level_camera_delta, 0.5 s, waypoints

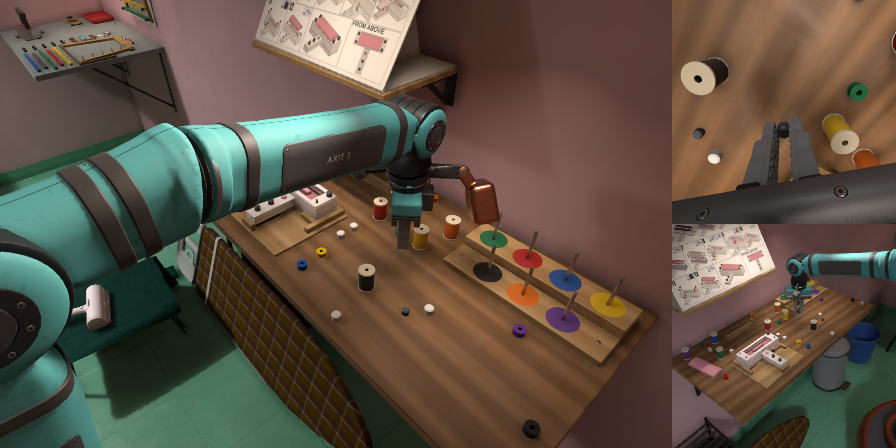R 109 522 593, 1 100 0, 13 0 99, 12. Camera 588, -2 63 78, 100 3 0

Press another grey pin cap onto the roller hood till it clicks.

R371476599500518500488
